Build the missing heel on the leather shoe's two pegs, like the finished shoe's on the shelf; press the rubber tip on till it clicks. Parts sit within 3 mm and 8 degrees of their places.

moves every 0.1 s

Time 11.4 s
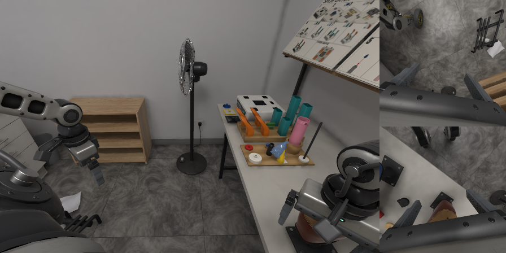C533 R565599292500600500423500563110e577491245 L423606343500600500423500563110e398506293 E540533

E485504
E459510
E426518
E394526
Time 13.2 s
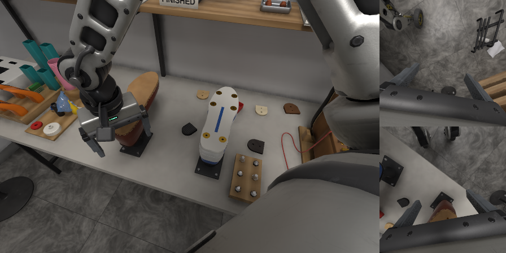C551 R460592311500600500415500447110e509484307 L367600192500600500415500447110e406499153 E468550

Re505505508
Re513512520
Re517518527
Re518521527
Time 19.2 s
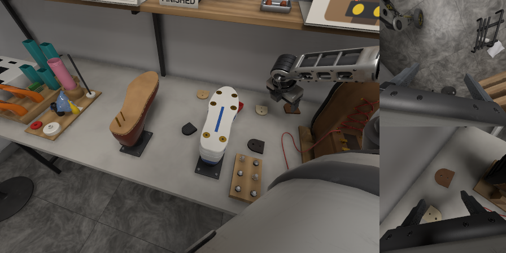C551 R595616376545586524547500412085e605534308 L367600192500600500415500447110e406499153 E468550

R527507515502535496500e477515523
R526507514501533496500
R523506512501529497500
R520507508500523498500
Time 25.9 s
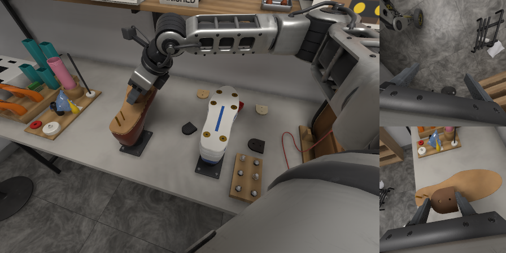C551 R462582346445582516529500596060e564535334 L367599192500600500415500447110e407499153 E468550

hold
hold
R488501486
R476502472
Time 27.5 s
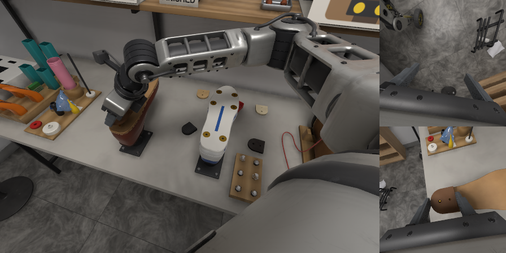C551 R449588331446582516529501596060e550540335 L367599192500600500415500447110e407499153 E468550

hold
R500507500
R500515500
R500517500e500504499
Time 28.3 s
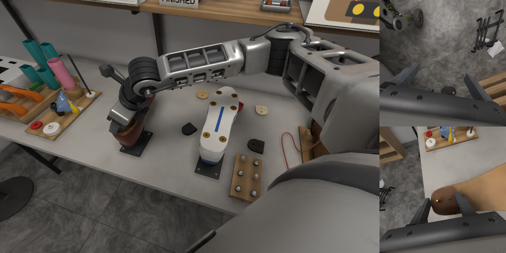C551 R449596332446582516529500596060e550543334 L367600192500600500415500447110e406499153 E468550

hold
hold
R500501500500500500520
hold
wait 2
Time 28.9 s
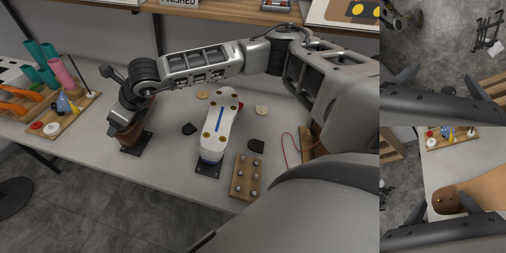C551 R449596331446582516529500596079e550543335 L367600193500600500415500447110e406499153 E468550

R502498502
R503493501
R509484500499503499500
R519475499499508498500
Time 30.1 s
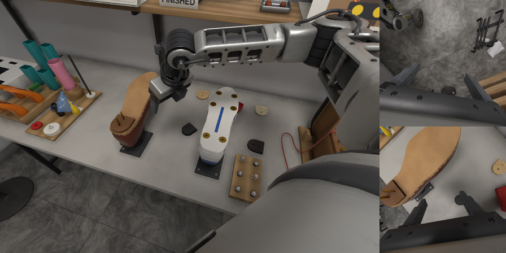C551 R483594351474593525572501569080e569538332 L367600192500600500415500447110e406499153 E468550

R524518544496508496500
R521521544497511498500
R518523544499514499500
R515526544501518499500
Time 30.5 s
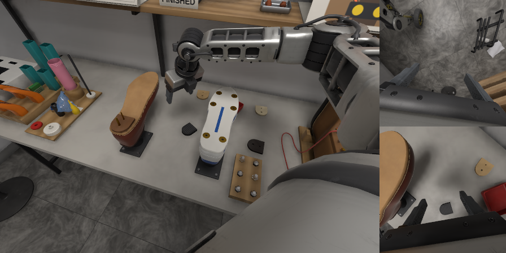C551 R493603370482595524582501557080e569540332 L367600192500600500415500447110e406499153 E468550

R514527543502523500500
R516528543503527501500
R521525543503529501500
R526520541501530500500
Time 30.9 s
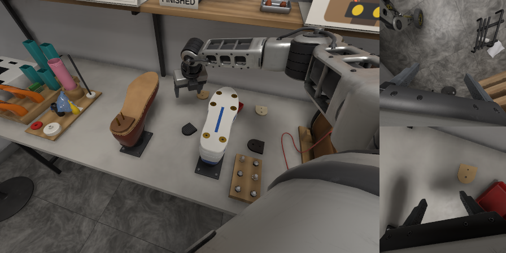C551 R500615389492595531598500522080e562545333 L367600192500600500415500447110e406499153 E468550

R531514538500529500500
R535510534499526500500
R531508526498520500500
R520507516499512500500
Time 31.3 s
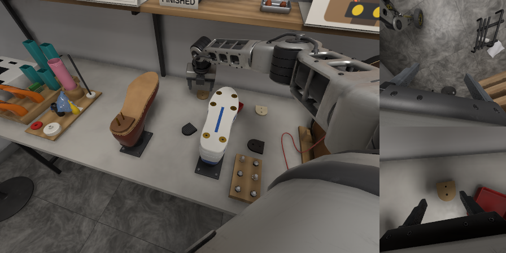C551 R514620403504595530599500485080e555548333 L367600192500600500415500447110e406499153 E468550

R509505507500505500500
hold
R500501501
hold
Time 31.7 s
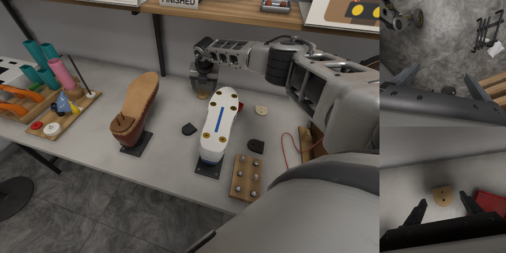C551 R516621405505596529598501480080e554549333 L367600192500600500415500447110e406499153 E468550

hold
R499510502500501499500
R499520505
R499520504
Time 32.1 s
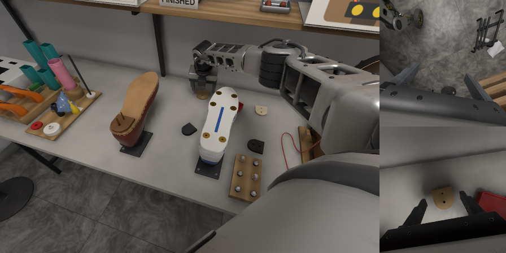C551 R516626406506596529598500480080e549551332 L367600192500600500415500447110e406499153 E468550

R500513503
R500509501
R500506501
hold
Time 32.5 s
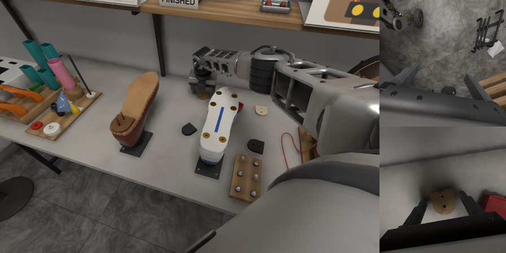C551 R516630407506595529598500480080e545554332 L367600192500600500415500447110e406499153 E468550

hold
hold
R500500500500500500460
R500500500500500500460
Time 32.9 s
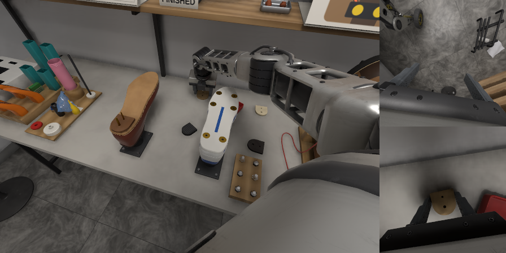C551 R516630407506595529598500480055e545554332 L367600192500600500415500447110e406499153 E468550

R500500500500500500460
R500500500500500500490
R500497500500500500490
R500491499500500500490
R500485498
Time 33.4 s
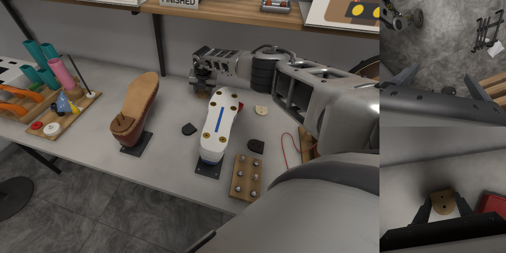C551 R516629407507595529598500480054e547553332 L367600192500600500415500447110e406499153 E468550

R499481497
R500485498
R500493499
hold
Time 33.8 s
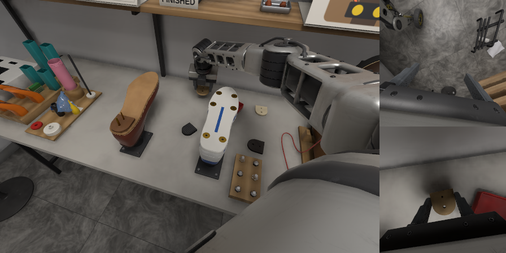C551 R516623406506595529598500480056e551550333 L367600192500600500415500447110e406499153 E468550

hold
hold
R497496496
R493492490500501500500
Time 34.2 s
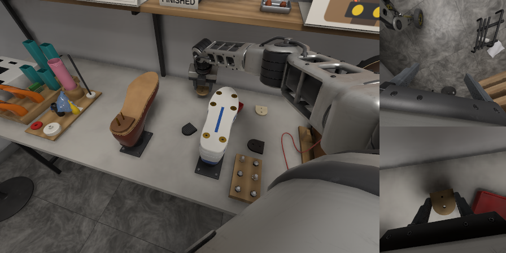C551 R515623405506595529598500479054e552550333 L367600192500600500415500447110e406499153 E468550

R487485480500502500500
R481479470500502500500e517487502
R478473464500503500500e516484502
R477471462500503500500e511484502
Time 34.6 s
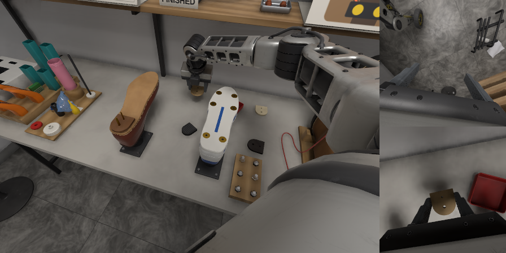C551 R508614394507595530597500476054e559544333 L367600192500600500415500447110e406499153 E468550

R477470462500503500500e507487501
R477469462500503500500
R478467463500503499500
R480465463500502499500
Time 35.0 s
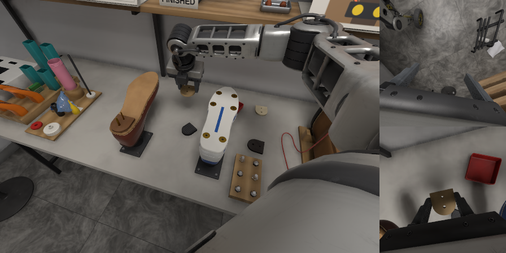C551 R499601378509595530596500472054e560539334 L367600192500600500415500447110e406499153 E468550

R480463464499502500500
R480463466
R474465468
R468469469499500500500
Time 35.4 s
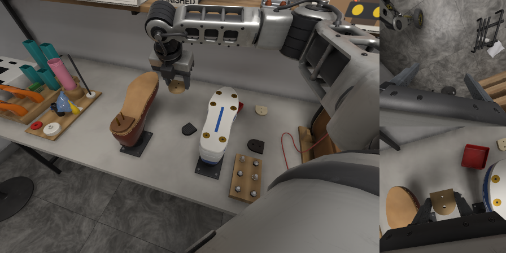C551 R490585363509595530596500470054e556534335 L367600192500600500415500447110e406499153 E468550

R461476471498500500500
R457483474498499500500
R453489476498498500500
R451493477499498501500
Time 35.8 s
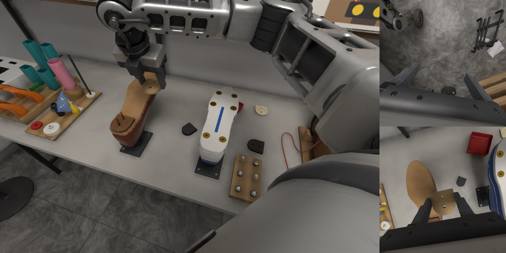C551 R472577351509596527596499472054e539531335 L367600192500600500415500447110e406499153 E468550

R450496478
R451499479499499501500
R451504479
R452508478500500500500
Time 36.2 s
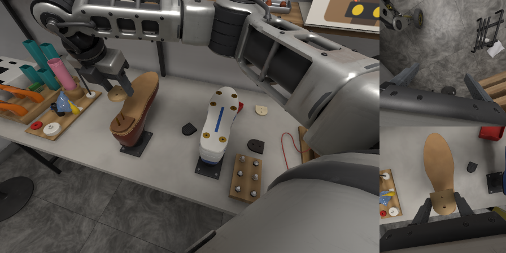C551 R451577342508596526596499473054e518531330 L367600192500600500415500447110e406499153 E468550

R455513478501501500500
R459515481502502500500
R470513486
R481510491501501501500
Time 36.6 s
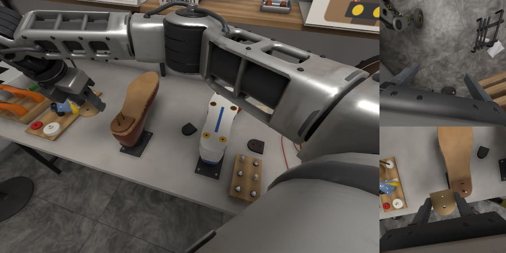C551 R434582334510596527596499471054e501532319 L367600192500600500415500447110e406499153 E468550

R492505496501501501500
R498502499
hold
R500500500
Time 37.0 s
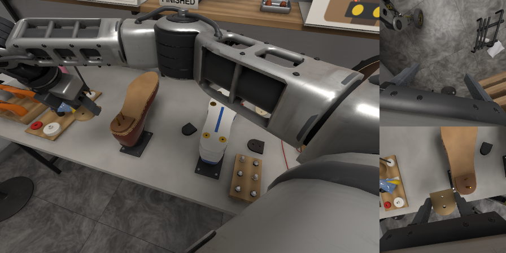C551 R432584333509595528595500470054e499533317 L367600192500600500415500447110e406499153 E468550

R503500500
R519501501
R536502503
R541503504
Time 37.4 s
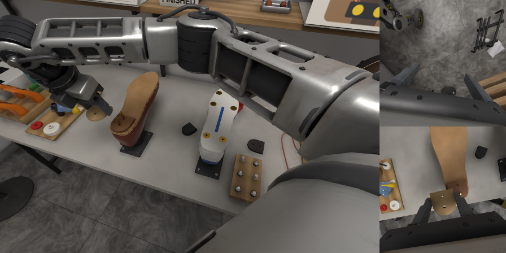C551 R441584333509595529595500470054e506534323 L367600192500600500415500447110e406499153 E468550

R536502502
R525502501
R516501501
R508503501
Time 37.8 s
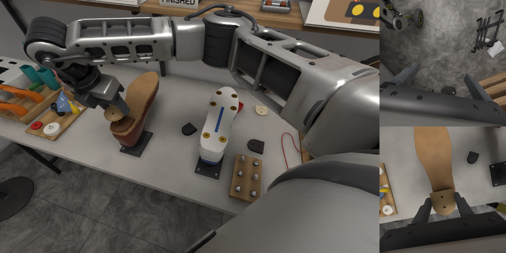C551 R451585334509596528595500470054e517535329 L367600192500600500415500447110e406499153 E468550

R503505500
R500507500
R500507500
R500506500
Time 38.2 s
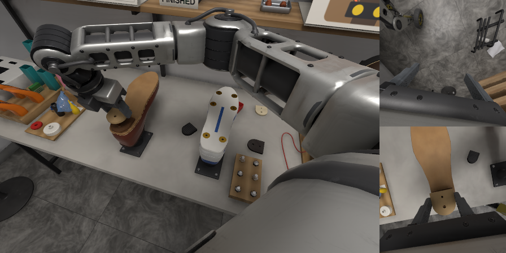C551 R451588334509596528595500470054e518536329 L367600192500600500415500447110e406499153 E468550

R500506500
R500504500
hold
hold
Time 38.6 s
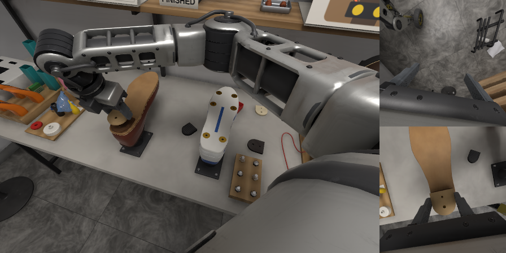C551 R451589334509596528595500470054e518537329 L367600192500600500415500447110e406499153 E468550

R500506500
R500511500
R500512500
R500510500
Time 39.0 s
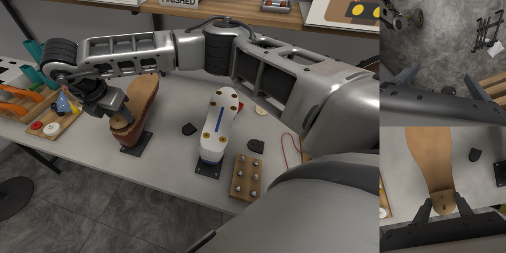C551 R451593334509596528595500470054e518539329 L367600192500600500415500447110e406499153 E468550

R500507500
R500504500
hold
hold
R500501500500500500526
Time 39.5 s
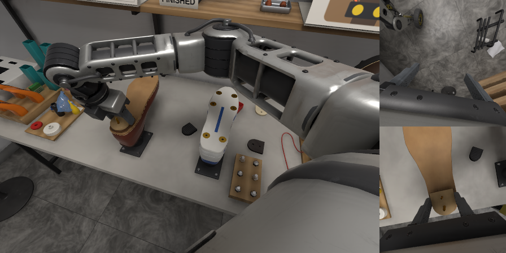C551 R451595334509596528595500470054e518540329 L367600192500600500415500447110e406499153 E468550

hold
hold
hold
R500498500
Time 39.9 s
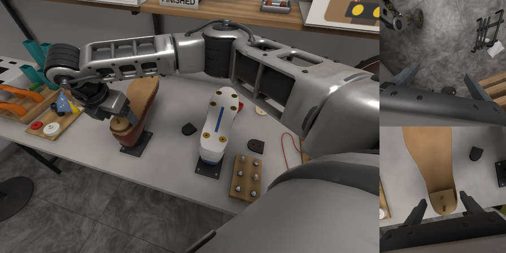C551 R451595334509596528595500470080e518540329 L367600192500600500415500447110e406499153 E468550

R500493499
R501486498
R507475497499500500500
R516466498498501501500e517479509
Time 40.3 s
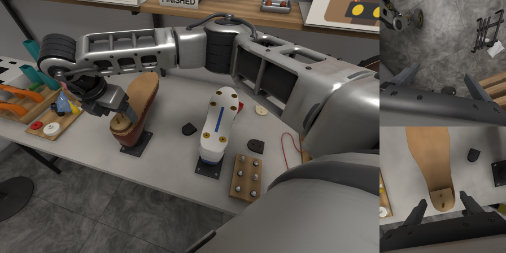C551 R453589333509596528595500470080e519537329 L367600192500600500415500447110e406499153 E468550

R531469499496501501500e531473513
R544479501494501501500e545481514
R551489503493502502500
R553496503493502502500
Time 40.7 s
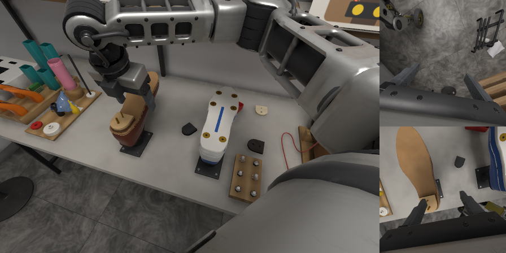C551 R469579334507598521595500468080e536530335 L367600192500600500415500447110e406499153 E468550

R553499502494501501500
R553500502494501501500
R554501500494501501500
R554501499495500501500
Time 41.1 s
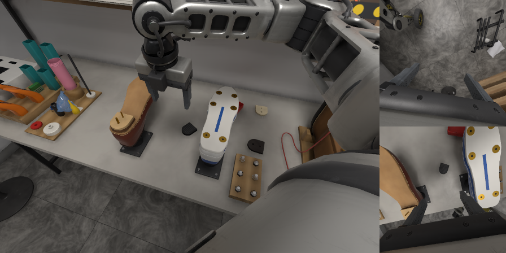C551 R489578335505599513594500467080e561531335 L367600192500600500415500447110e406499153 E468550

R553500497495500501500
R553499495496500501500
R553499494497500501500
R553499493497500501500
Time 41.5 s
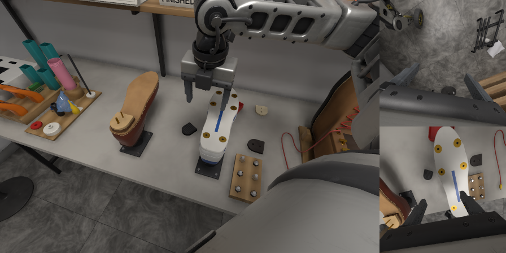C551 R515578333502600507594500467080e585531326 L367600192500600500415500447110e406499153 E468550

R553501494497500500500
R553502495497500500500
R552505496498501500500
R552509498498503500500
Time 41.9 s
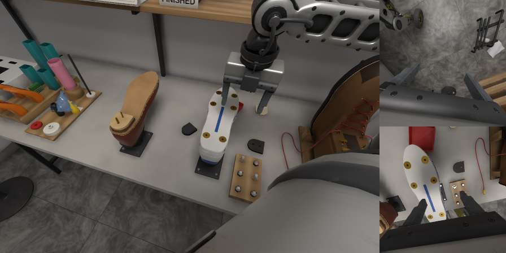C551 R538579330501600503594500467080e606529308 L367600192500600500415500447110e406499153 E468550

R550516501498503500500
R546523503498504500500
R536533505499503500500
R525543506499503500500
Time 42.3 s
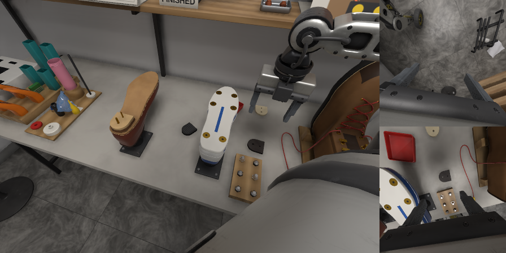C551 R555587331500600501593500462080e616526291 L367600192500600500415500447110e406499153 E468550

R515549507
R507551506500501500500
R502550505
R499547504
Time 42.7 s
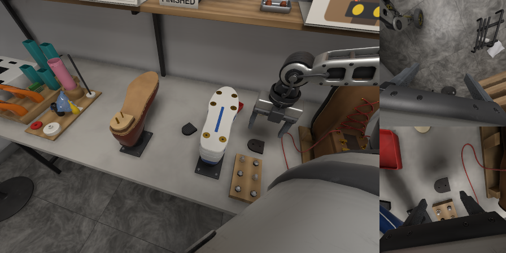C551 R561611334500600499592499460080e614526296 L367600192500600500415500447110e406499153 E468550

R499535502
R499522500
R500510500
hold
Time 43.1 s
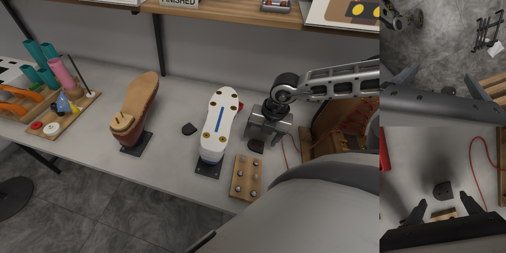C551 R561622335500600500592499460080e611529300 L367600192500600500415500447110e406499153 E468550

hold
hold
hold
R499511501500499501500
R500521501500497501500
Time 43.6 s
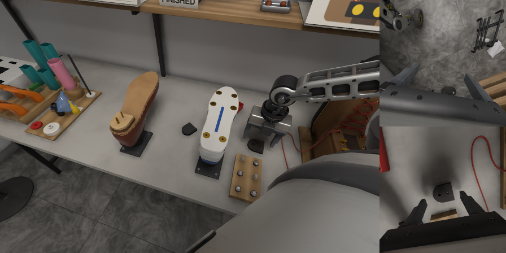C551 R561623335500600500592500461080e611530301 L367600192500600500415500447110e406499153 E468550

R500520500
R500514500
R500509500
R500506500
